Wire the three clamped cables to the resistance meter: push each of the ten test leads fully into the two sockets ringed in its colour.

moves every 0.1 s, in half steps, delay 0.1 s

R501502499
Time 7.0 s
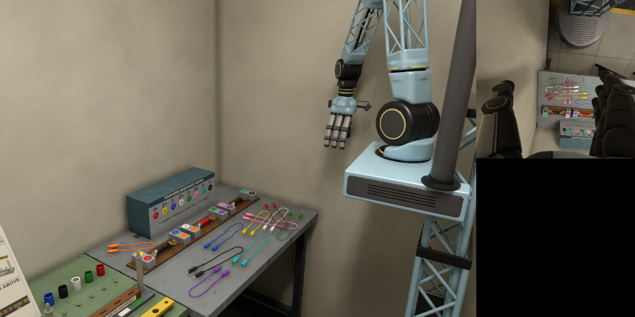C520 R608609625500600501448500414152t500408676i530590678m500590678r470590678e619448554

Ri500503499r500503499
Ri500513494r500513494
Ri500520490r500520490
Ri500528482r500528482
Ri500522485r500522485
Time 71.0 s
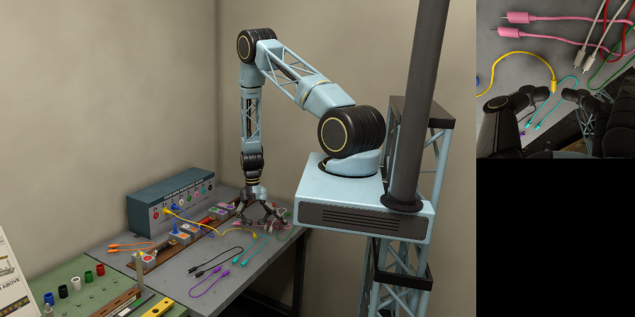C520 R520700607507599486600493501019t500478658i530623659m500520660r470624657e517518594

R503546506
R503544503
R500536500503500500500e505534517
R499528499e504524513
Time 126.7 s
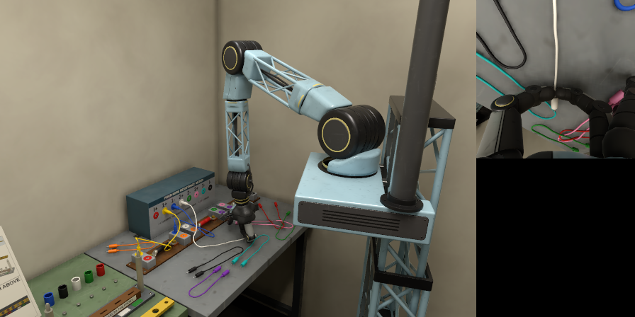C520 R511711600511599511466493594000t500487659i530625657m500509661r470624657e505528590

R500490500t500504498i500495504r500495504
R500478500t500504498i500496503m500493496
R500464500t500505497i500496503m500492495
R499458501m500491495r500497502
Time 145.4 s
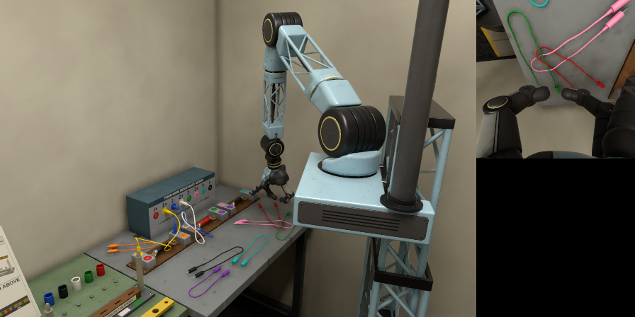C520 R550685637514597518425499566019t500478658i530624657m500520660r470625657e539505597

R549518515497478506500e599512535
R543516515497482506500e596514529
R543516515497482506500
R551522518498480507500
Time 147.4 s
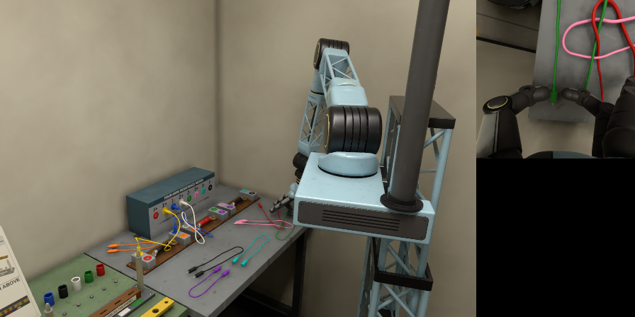C520 R574709645499599515408493539019t500478658i530624657m500520660r470625657e588527614

R499514499
R500504500
hold
Rt500503500m500498500
Rt500506500m500495500
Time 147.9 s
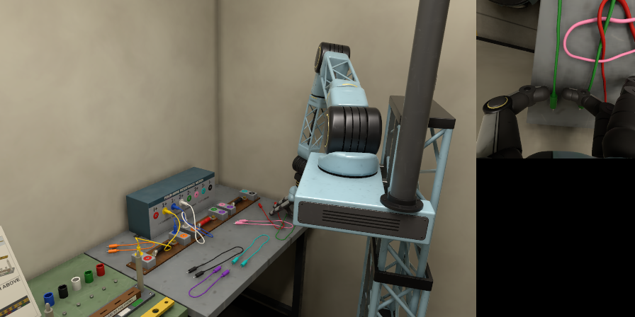C520 R574711645499599515408493539019t500478658i530624657m500520660r470625657e589530616

Rm500495500
Rm500495500
Rt500503500m500494500
Rt500503500m500495500
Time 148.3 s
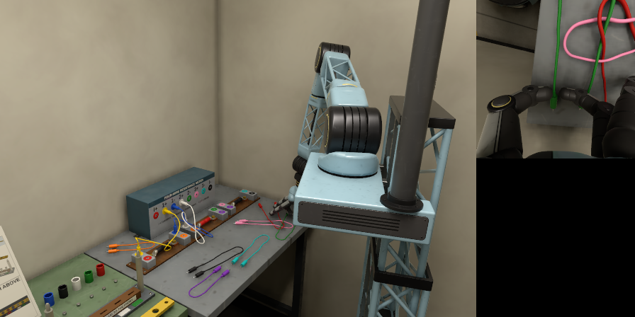C520 R574711645499599515408493539010t500483658i530624657m500516660r470625657e589530616

Rt500503500m500494500
Rt500504500m500494500
Rt500504500
R500490500t500503498m500494497r500499501
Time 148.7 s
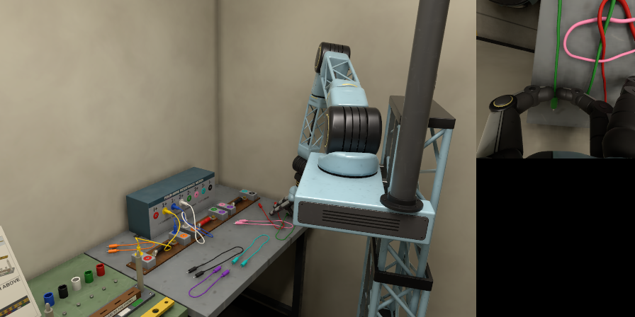C520 R574711645499599515408493539001t500486658i530624657m500510661r470625657e589530616

R500478500t500503498i500498501m500493496r500497503
R500464500t500504498i500497502r500495504
R500458500t500504498i500497502m500493496
R499470499i500495504
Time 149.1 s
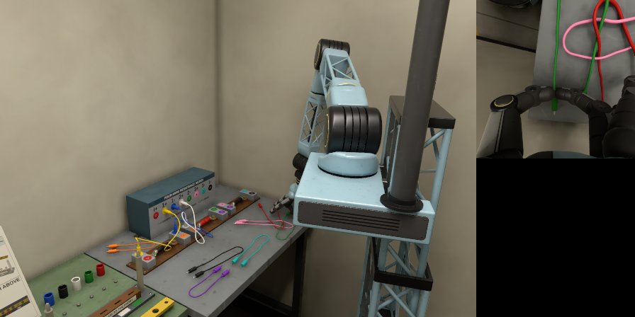C520 R574707645499599515408493539000t500487658i530622659m500508661r470622659e588526614

Rt500505497m500492495r500496503
Ri500495504m500491495r500496503
R501500501
Rt500506497i500497503m500489494r500497502
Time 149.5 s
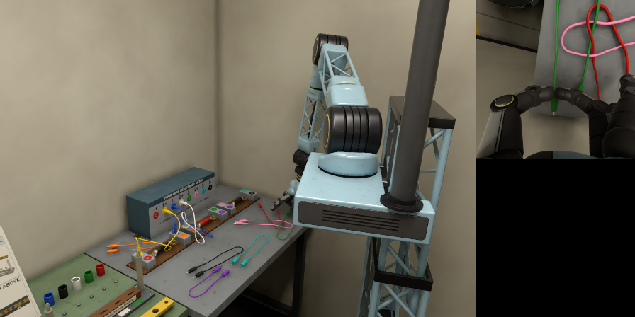C520 R574703645499599515408493539000t500487658i530618662m500508661r470618662e586523613

hold
R497496500t500507496i500497502m500488493r500497502
R490476492t500508495i500500499m500487492
R480450483
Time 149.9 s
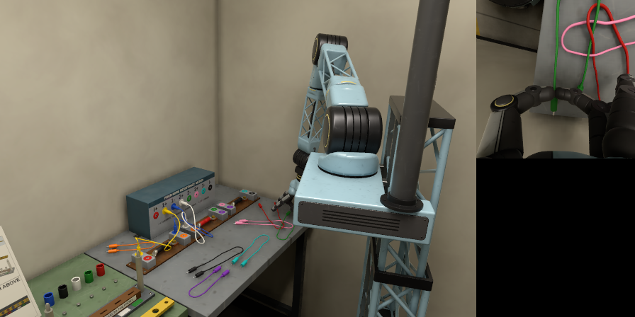C520 R574703645499599515408493539000t500487658i530615665m500507661r470614665e585522613

R470428476t500509495i500498501m500486491r500498502
R465420473
R463418471499490499500t500510494i500496503m500484490r500498502
R466416471499478496500
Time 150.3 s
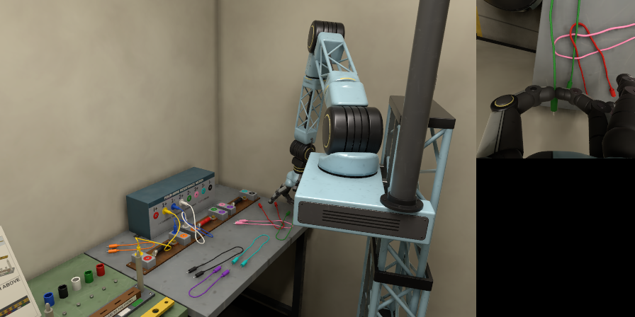C520 R568690641499599516408492539000t500487658i530613666m500507661r470612667e579509607

R467416473500470494500t500511494i500497502m500483489r500498501
R469418474500464494500t500511493m500482488
R470422473499460493500
R469422474499460493500t500512492i500498501m500480487r500498501e416436428
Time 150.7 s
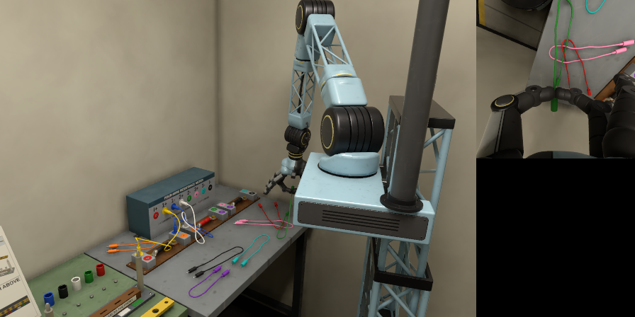C520 R562674635499599516403495523000t500487658i530610668m500508661r470610668e565492595

R467420476499460493500
R469420477499462493500t500513492i500498502m500479486r500497502
R471422477499466493500
R471428477499470496500t500514491i500498502m500478484
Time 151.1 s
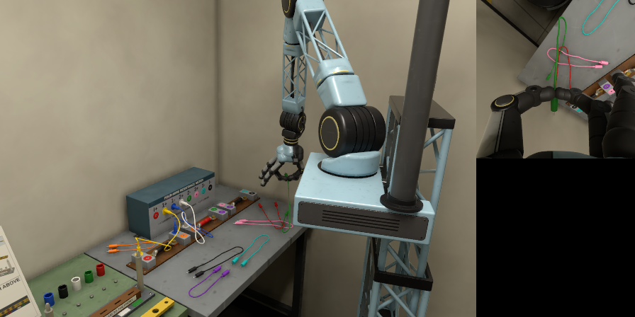C520 R555657630498599516400499494000t500487658i530608669m500507661r470608669e551479579

R475440482499478496500t500515490m500477483r500498501
R485454487500486497500
R489476494m500476483r500498501
R496492498499498499500t500516490m500475482r500498501
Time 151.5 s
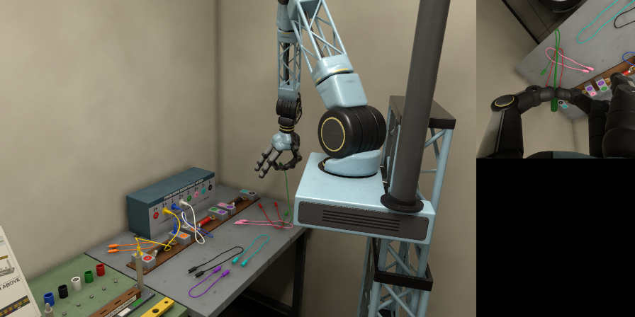C520 R549642625498599516404503473000t500488658i530606671m500507661r470605671e544470565

R501500501
Rt500517488i500499500m500474480r500498501
hold
Rt500518488i500498501m500472479r500498501
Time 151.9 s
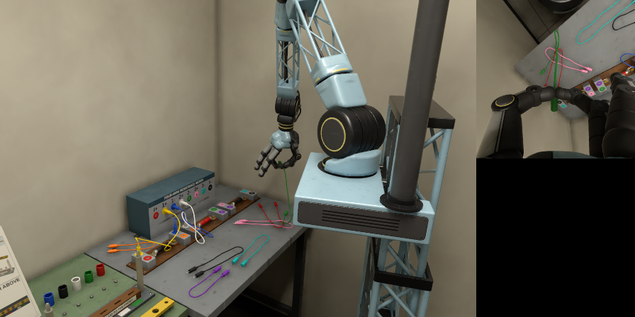C520 R549641625499599515404503472000t500488659i530606671m500508661r470604672e543470564

R500496500t500518487i500496502m500471478r500498501
R494470500
R492442500t500519487i500496502m500470477r500497502
R487420498
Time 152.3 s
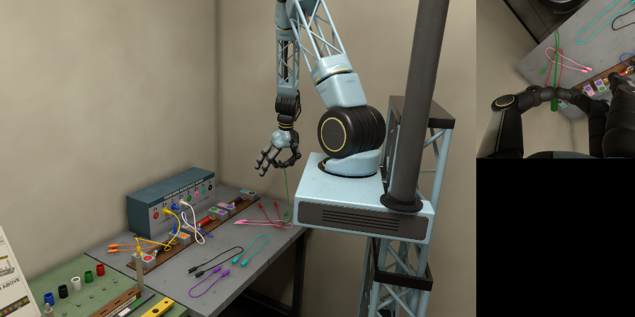C520 R549640625499599515404503473000t500488659i530603672m500508661r470602672e542468561

R487412498t500520486i500497501m500469475e484462420
R487410501e491464419
R486410499t500521485i500498501m500468474r500498501e501466424
R486408499i500499501m500467473r500497501e511468425
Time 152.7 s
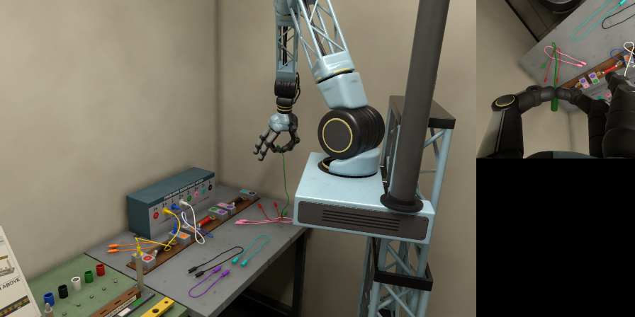C520 R546621625498599515404503472000t500488659i530599674m500508662r470600674e540460545

R486408499e518470430
R486412499t500522483i500498501m500466471r500498501e526472436
R486416499e530474443
R489428499i500497501r500498501e528480456
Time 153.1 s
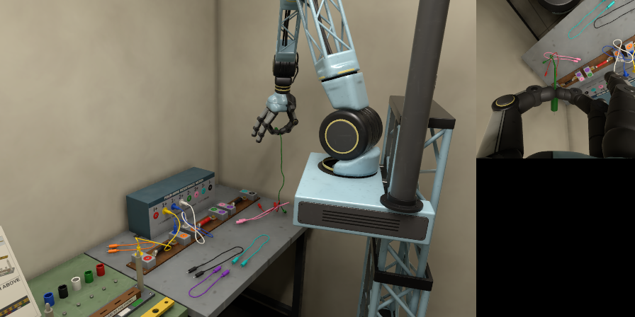C520 R543602624499599515404503472000t500488659i530598675m500508662r470597675e545454530

R492446500500500500500e523486469
R496472501
hold
hold
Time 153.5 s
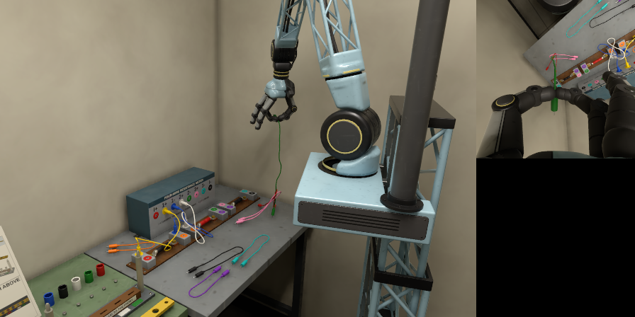C520 R542590624499599515404503472000t500488659i530595676m500508662r470595676e550450523

hold
hold
hold
hold
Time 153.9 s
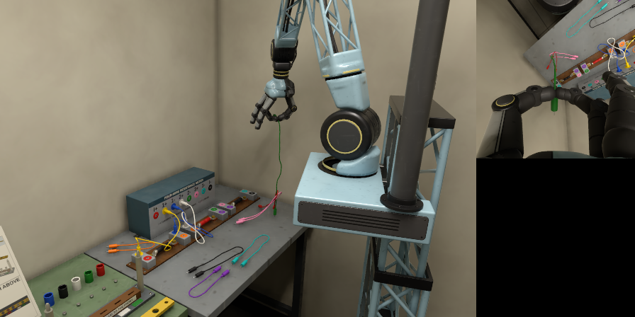C520 R542590624499599515404503472000t500488659i530595676m500508662r470595676e550450523

hold
hold
hold
hold
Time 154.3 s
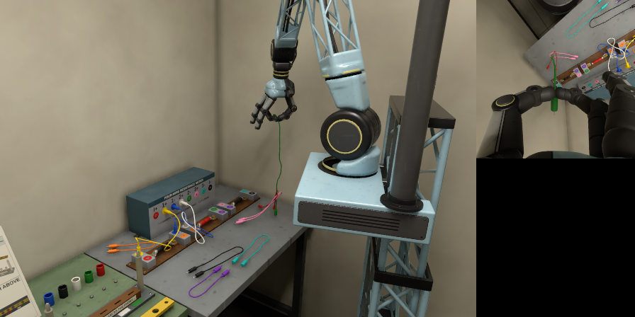C520 R542590624499599515404503472000t500488659i530595676m500508662r470595676e550450523

R501472499
R501444499
R504424496
R503420494
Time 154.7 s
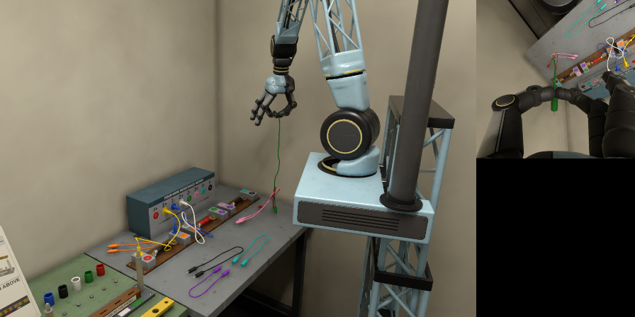C520 R541586624499599515404503472000t500488659i530595676m500508662r470595676e553449520

R501418499
R503422497
R504436499
R501452499
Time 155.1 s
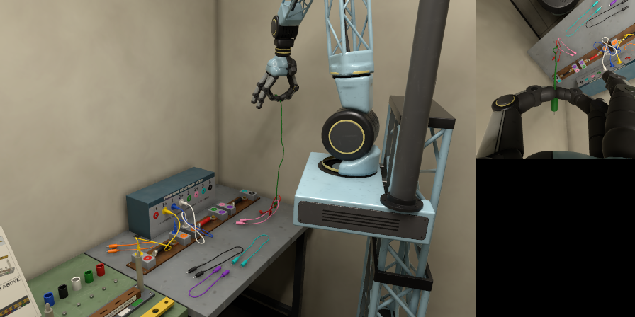C520 R543568623499599515404503472000t500488659i530595676m500508662r470595676e565446512

R499474501
hold
R500500500
hold
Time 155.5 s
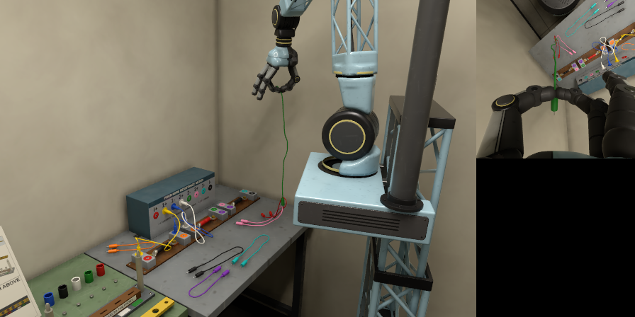C520 R543561623499599515404503472000t500488659i530595676m500508662r470595676e569445510

hold
hold
hold
hold
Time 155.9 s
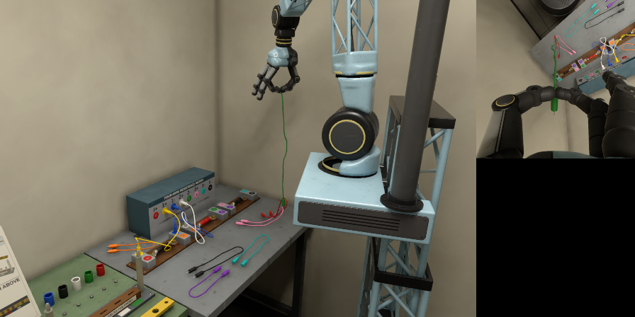C520 R543561623499599515404503472000t500488659i530595676m500508662r470595676e569445510

hold
R488486484
R475474466
R467470452
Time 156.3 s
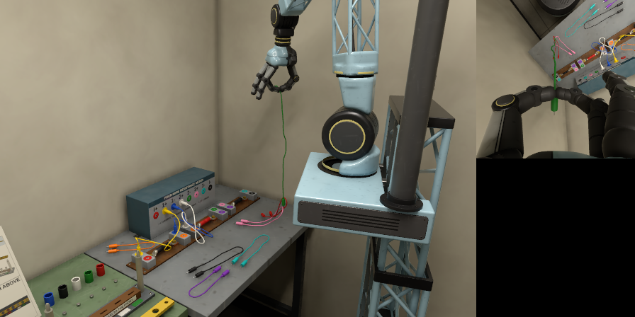C520 R541559621499599515404503472000t500488659i530595676m500508662r470595676e571445509

R462474449
R454482450
R453490454
R458494460
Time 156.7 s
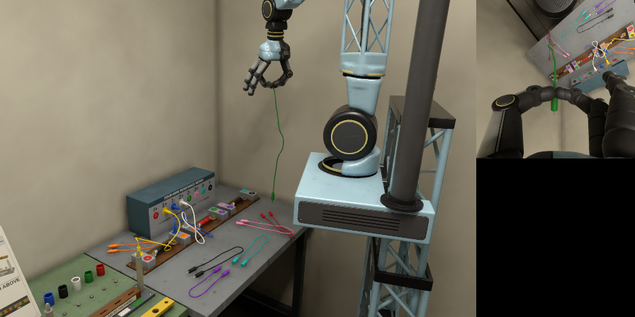C520 R533555610499599516404503473000t500488659i530595676m500508662r470595676e581445504

R468498470
R482500484
hold
R499500499
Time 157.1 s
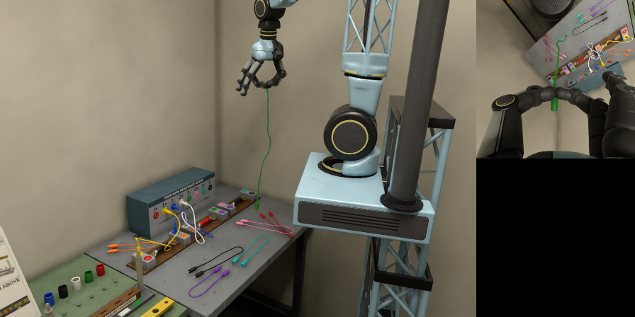C520 R527554605499599516404503473000t500488659i530595676m500508662r470595676e584445503

hold
hold
hold
hold
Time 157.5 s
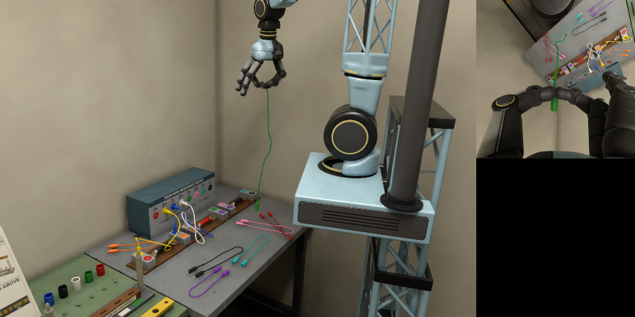C520 R527554605499599515404503473000t500488659i530595676m500508662r470595676e584445503

hold
hold
hold
hold
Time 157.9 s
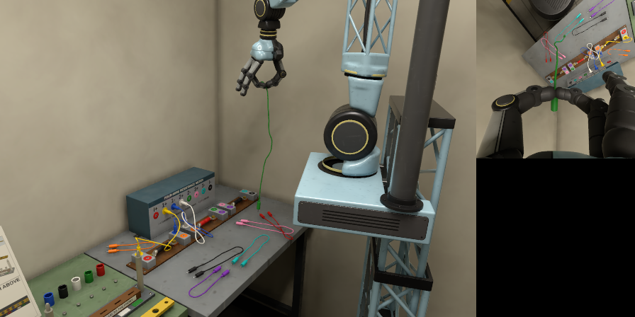C520 R527554605499599515404503473000t500488659i530595676m500508662r470595676e584445503

hold
hold
hold
hold
